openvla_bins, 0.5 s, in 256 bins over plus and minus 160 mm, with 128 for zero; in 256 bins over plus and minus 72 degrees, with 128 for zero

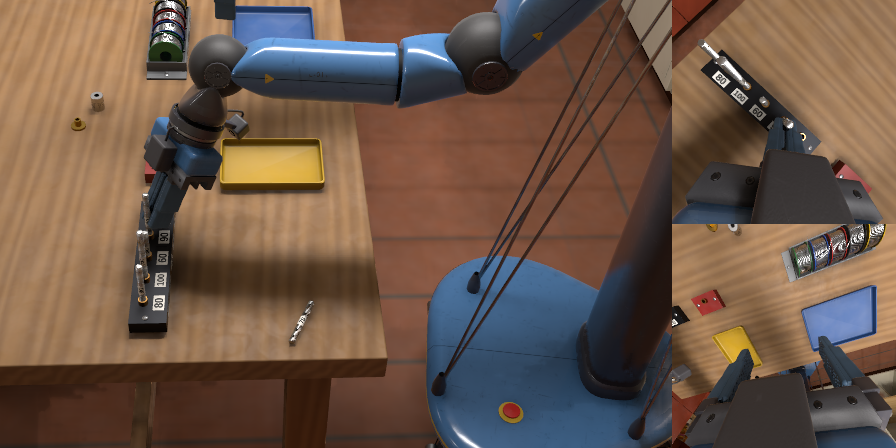R -152 -337 1363, -6 71 71, 9 -70 71, 94. L -233 -11 1229, -42 81 42, -60 -59 54, 6. Camera 925, 6 -71 -71

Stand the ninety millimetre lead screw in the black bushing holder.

128 128 128 128 128 128 255 128 128 128 128 128 128 88
